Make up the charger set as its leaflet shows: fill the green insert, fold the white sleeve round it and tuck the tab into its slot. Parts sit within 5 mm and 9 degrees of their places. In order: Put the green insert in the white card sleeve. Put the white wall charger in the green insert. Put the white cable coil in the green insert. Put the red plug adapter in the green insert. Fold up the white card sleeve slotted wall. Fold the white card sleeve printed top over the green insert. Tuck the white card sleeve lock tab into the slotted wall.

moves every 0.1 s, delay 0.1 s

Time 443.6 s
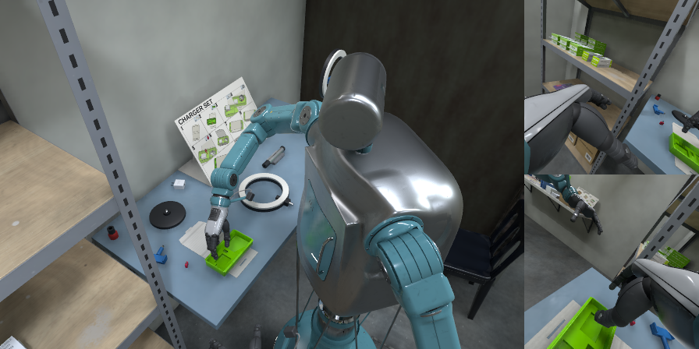C542 R464738426510595470449479416032t515515624i515578626m506544574e502684523 L481729354471549582594499534096t515512623i521394624m504394625e588704307

R486496512486530495500
R485496513485530494500
R484497516484529493500
R482497518484529493500
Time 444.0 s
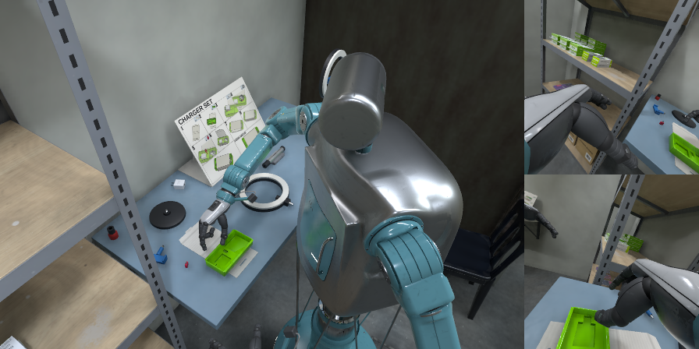C542 R458735431499585448418469451031t515515624i515578626m506544574e516689527 L481729354471549582594499534096t515512623i521394624m504394625e588704307

R482498520484529492500
R482499521485529492500
R481499523485530492500
R480499525486530491500
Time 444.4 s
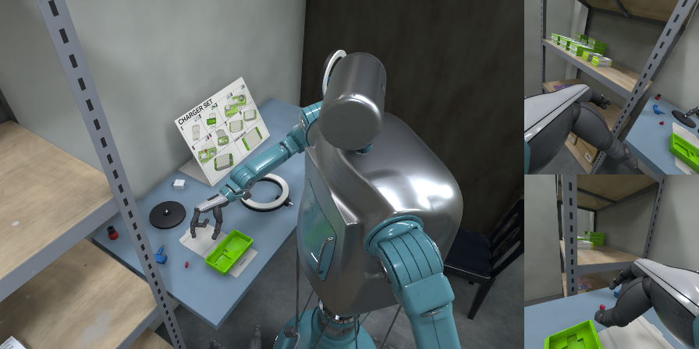C542 R450733439483572433404473495031t515515624i515578626m506544574e534700521 L481729354471549582594499534096t515512623i521394624m504394625e588704307

R480500528488531491500
R479500530490531491500
R479500533491531490500
R478500536494532489500
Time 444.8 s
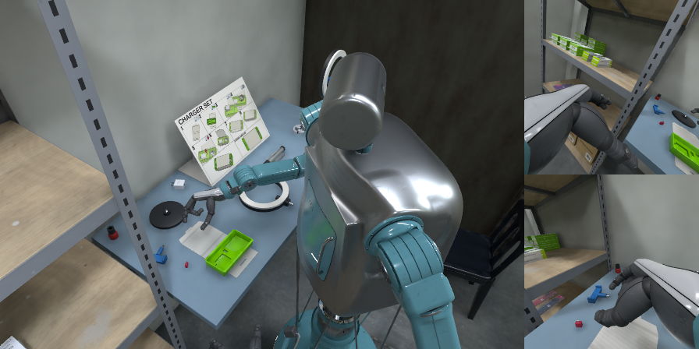C542 R441732451462564434409488541031t515515624i515578626m506544574e548713504 L481729354471549582594499534096t515512623i521394624m504394625e588704307

R478502540497532487500e487517455
R477503543499531486500e473510472
R476504545502531485500e461504490
R476504547505530484500e453501493
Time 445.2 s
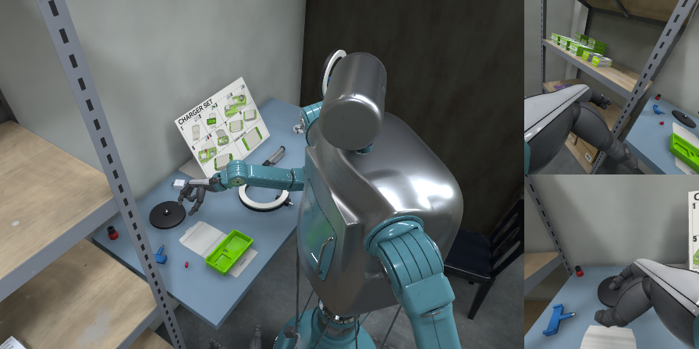C542 R431733470447570452436504576031t515515624i515578626m506544574e543720487 L481729354471549582594499534096t515512623i521394624m504394625e589704308

R476504549507529483500e448499489
R476505549507529483500e444495487
R476505549507529483500e442489487
R477505550507528483500e441483487
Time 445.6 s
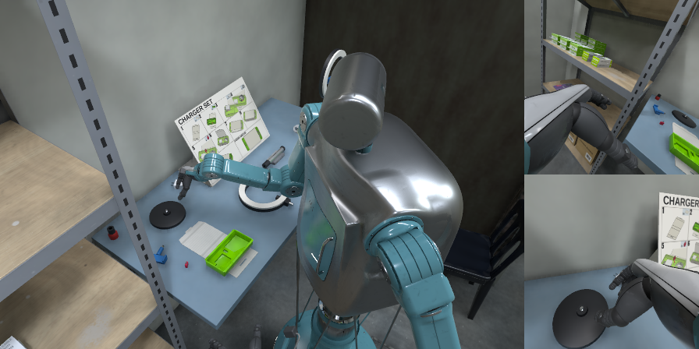C542 R421736492450585481475507597031t515515624i515578626m506544574e523719484 L481729354471549582594499534096t515512623i521394624m504394625e588704308

R481509547506524485500
R488516541505517488500
R496521534503510493500
R502523526501504497500
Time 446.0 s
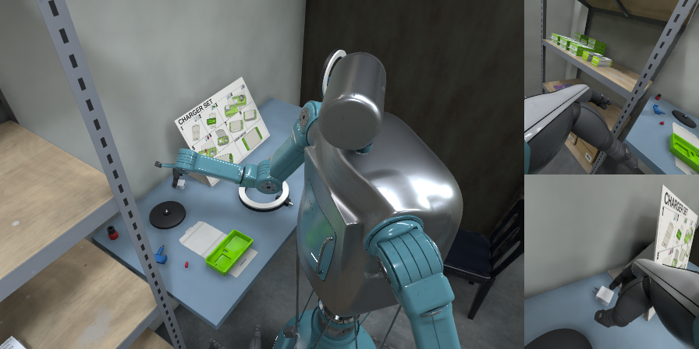C542 R415741513464593502506500600031t515515624i515579626m506544574e504712482 L481729354471549582594499534096t515512623i521394624m504394625e588704308

R505519518500501499500
R503511508
hold
hold
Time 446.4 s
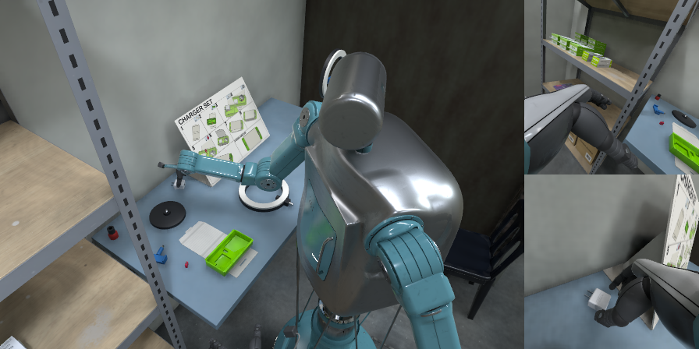C542 R417748519466594503508500600031t515515624i515579626m506544574e504712485 L481729354471549582594499534096t515512623i521394624m504394625e588704308

hold
hold
R499506504
R497513508
R495516508
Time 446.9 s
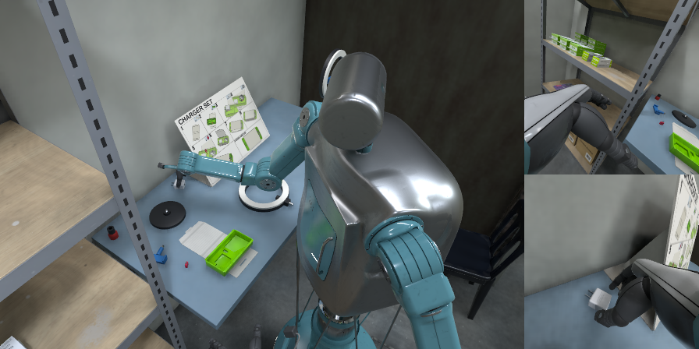C542 R416749520466594503508500600031t515515624i515579626m506544574e504712485 L481729354471549582594499534096t515512623i521394624m504394625e588704307

R495516504
R497511500
hold
hold
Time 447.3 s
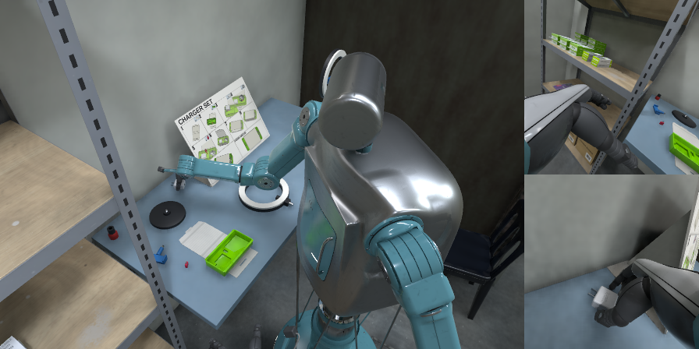C542 R414754522466594503508500600031t515515624i515579626m506544574e502711485 L481729354471549582594499534096t515512623i521394624m504394625e588704307

hold
Rt500505500i500494500
hold
Rt500505500i500494500
Rt500504500i500494500
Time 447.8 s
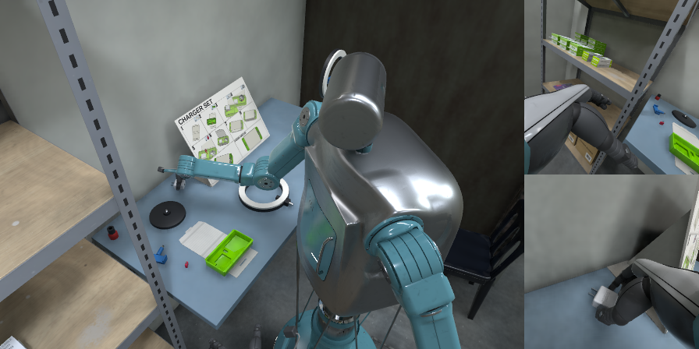C542 R414754522466594503508500600025t515519625i515574626m506544574e502711485 L481729354471549582594499534096t515512623i521394624m504394625e588704308

Rt500504500i500494500
Rt500504500i500494500
Rt500502499i500496499
Rt501506499i501493498m500500498
Rt500511498i501489497m500500497
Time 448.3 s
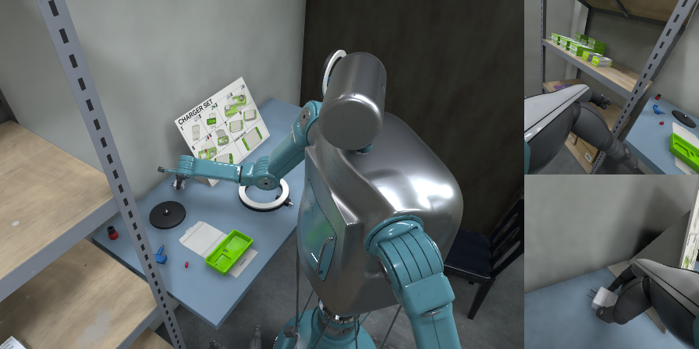C542 R414754522466594503508500600021t515521625i515569626m506544574e502711485 L481729354471549582594499534096t515512623i521394624m504394625e588704307

Rm500500497
Rt501512498m500500497
Ri501490498m500500497
Rm500500497
Rm500500497
hold
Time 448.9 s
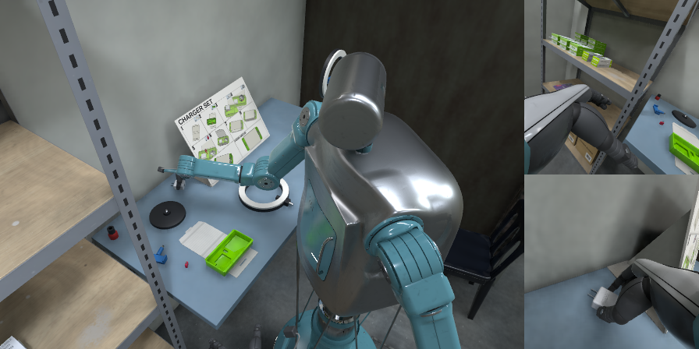C542 R414754522466594503508500600020t515522624i515569625m506544568e502711485 L481729354471549582594499534096t515512623i521394624m504394625e588704307

R500492498m500500497
R499479492500500501500
R503473478501502506500m500500497
R511477460503504515500e526517483
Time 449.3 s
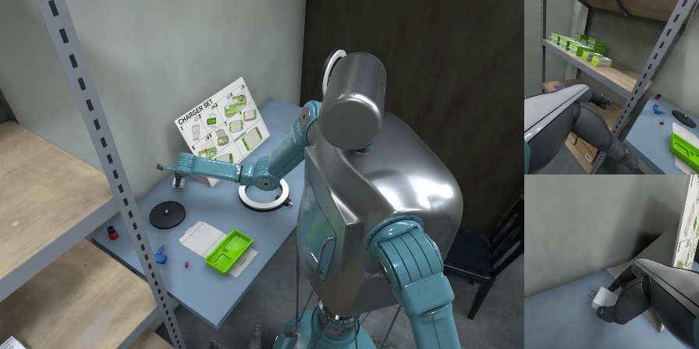C542 R414749519464593503508500600020t515522624i515569625m506544565e502711484 L481729354471549582594499534096t515512623i521394624m504394625e588704307

R518484446504506522500e538520488
R521489439505506525500m500501499e539515499
R521493437503502524500e535511501
R520495437501495521500e532509500
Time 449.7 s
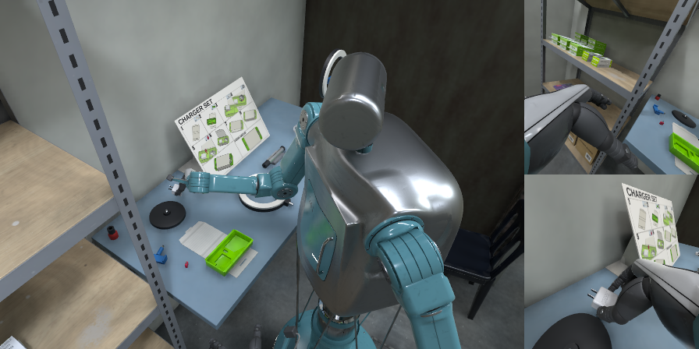C542 R421741497438578512516498599020t515522624i515569625m506545563e515718480 L481729354471549582594499534096t515512623i521394624m504394625e588704307

R518497438500486516500e531507500
R517498439499478511500e530505505
R516499442499472506500e527501513
R514500446499469502500e521498521
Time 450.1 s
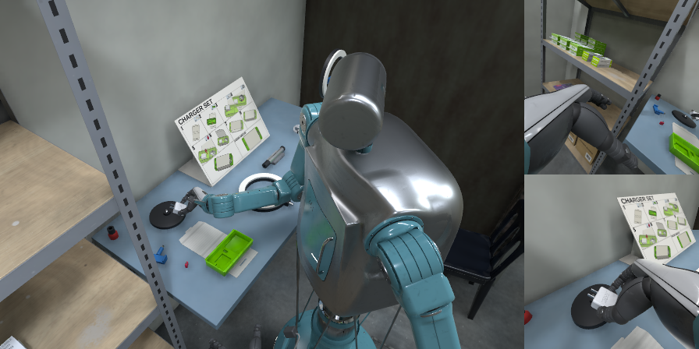C542 R427739471423563495493500600020t515522624i515569625m506545563e528721481 L481729354471549582594499534096t515512623i521394624m504394625e588704307

R514500449499467499500e514495526
R518500452501466496500e507493528
R525499455504467492500e502492527
R533499458508470488500e497492522
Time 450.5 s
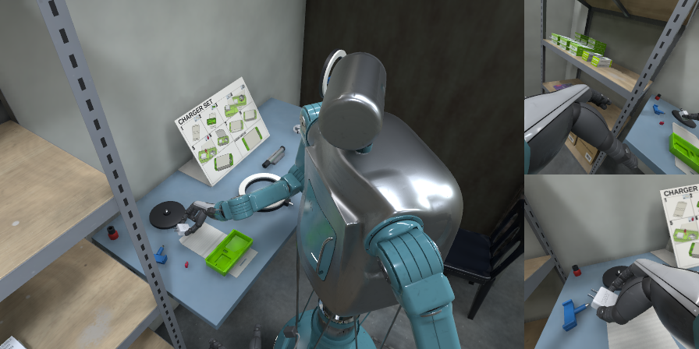C542 R435739448435566462449500586020t515522624i515569625m506545563e534719490 L481729354471549582594499534096t515512623i521394624m504394625e588704307

R541499464513474484500e493495513
R548498471519479482500e491499502
R548503478520483482500e492502493
R541512484517487484500t500511498i502489498e496503490
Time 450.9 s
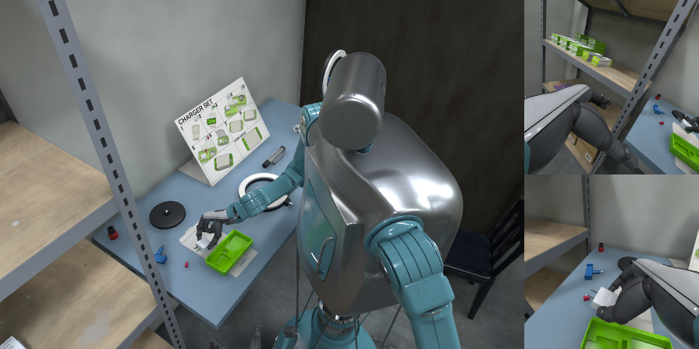C542 R454739434466585460423499564020t515522624i515569625m506545563e532717495 L481729354471549582594499534096t515512623i521394624m504394625e588704307

R528521489512491489500e500503492
R514528495506496494500e504501498
R504524499
R500512501
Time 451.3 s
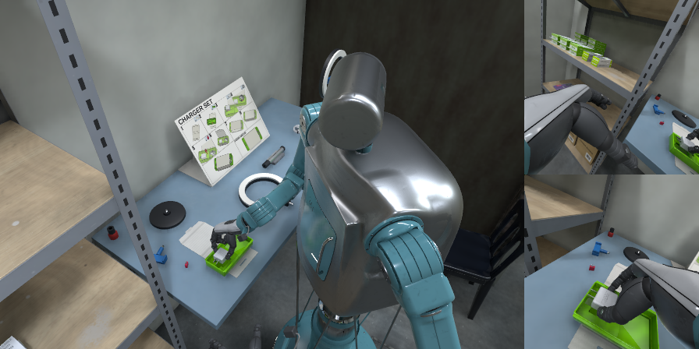C542 R464749431481594471417501556020t515522624i515569626m506545563e532718492 L481729354471549582594499534096t515512623i521394624m504394625e588704307

R500503500500499500500
hold
hold
R501501500500502500500
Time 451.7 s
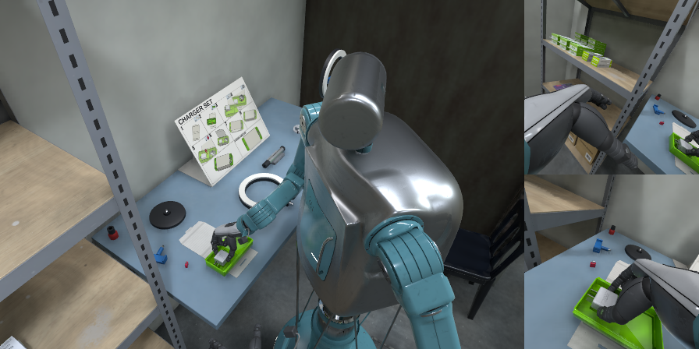C542 R464750431482594470417501555020t515522624i515569626m506545563e533718492 L481729354471549582594499534096t515512623i521394624m504394625e588704308

R502503500499503500500
R502505500
R501506500500501499500
R500504500
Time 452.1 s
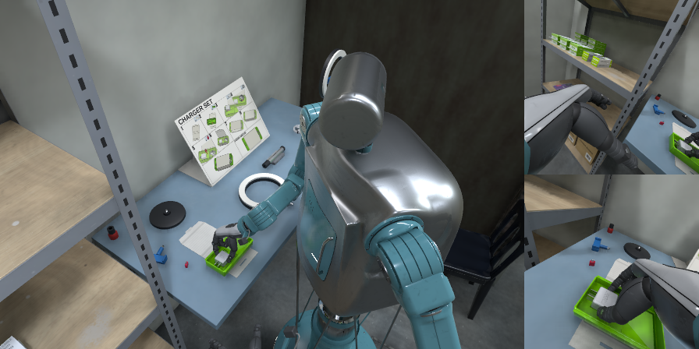C542 R465752431481593470418502558020t515522624i515569626m506545563e534718492 L481729354471549582594499534096t515512623i521394624m504394625e588704307

hold
R500503500500500500500
hold
hold
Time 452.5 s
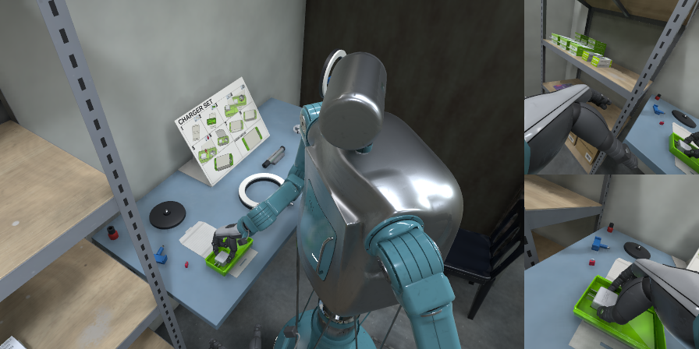C542 R465752431481594470419502558020t515522624i515569626m506545563e534718492 L481729354471549582594499534096t515512623i521394624m504394625e588704307

R501497500
R501493500
R500494500
hold
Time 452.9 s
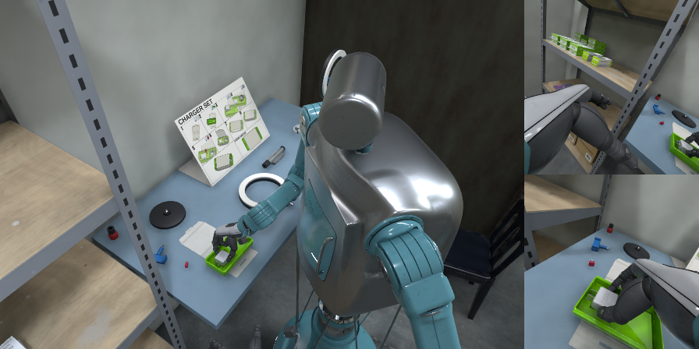C542 R465750431481594470418502558020t515522624i515569626m506545563e534719491 L481729354471549582594499534096t515512623i521394624m504394625e588704307

hold
hold
R500502499501501502500
R500504499501501503500
R501506499
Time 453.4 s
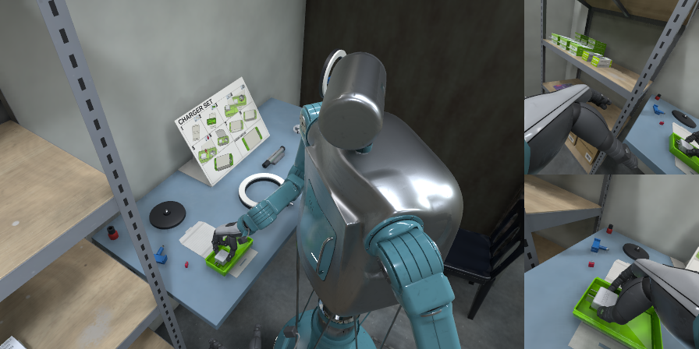C542 R465750431480594471419501558020t515522624i515569626m506545563e534719491 L481729354471549582594499534096t515512623i521394624m504394625e588704307

R501506500
R500504500
hold
hold
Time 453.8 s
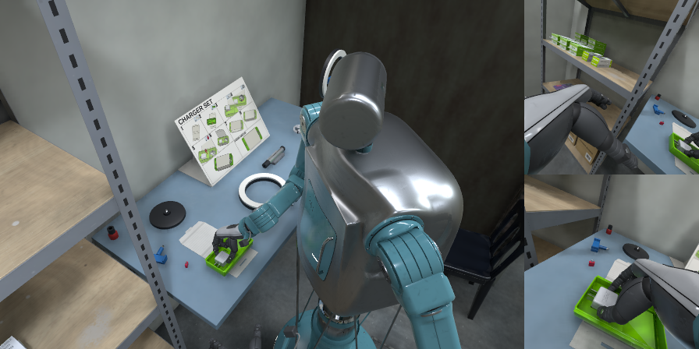C542 R465752431478593471419499559020t515522624i515569626m506545563e535719491 L481729354471549582594499534096t515512623i521394624m504394625e588704307

R500503500501500500500
hold
hold
R500497500
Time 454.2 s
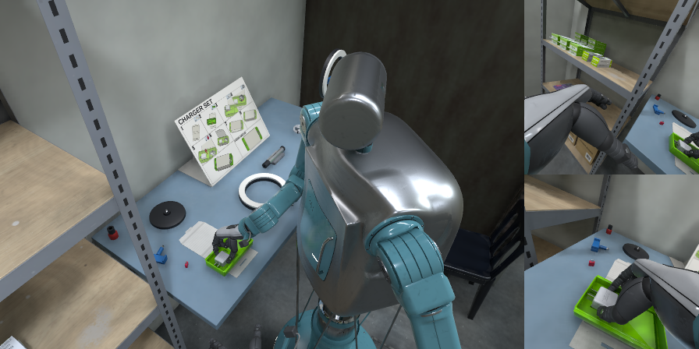C542 R465752431478593472419499559020t515522624i515569626m506545563e535719491 L481729354471549582594499534096t515512623i521394624m504394625e588704307

R501493500
R500494500
hold
hold
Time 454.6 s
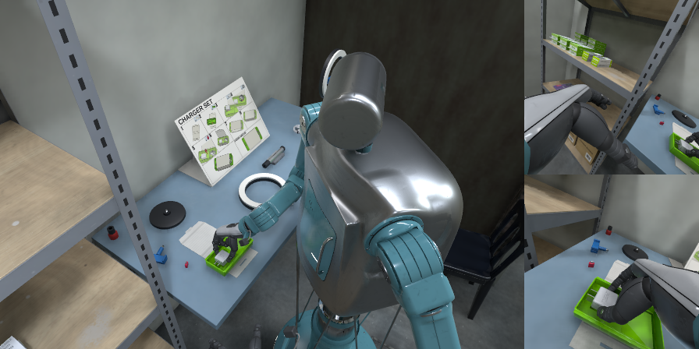C542 R465750431479594472419499559020t515522624i515569626m506545563e535719491 L481729354471549582594499534096t515512623i521394624m504394625e588704307

hold
R500501500499500499500
R499502500498500497500t502511498
R499502501497500496500
R498502501497500496500
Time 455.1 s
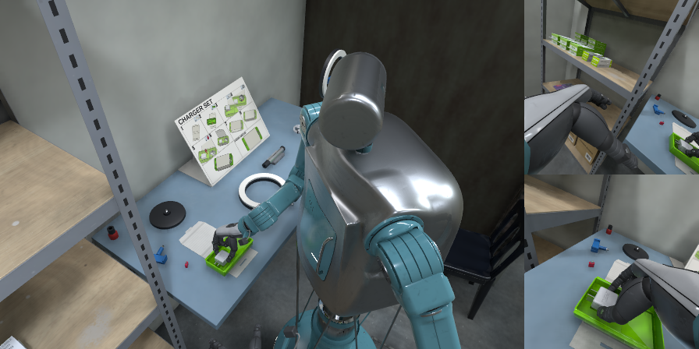C542 R465751431480594471419501559020t515522624i515569626m506545563e534719491 L481729354471549582594499534096t515512623i521394624m504394625e588704307

R499502501
R499501501
hold
R499500501
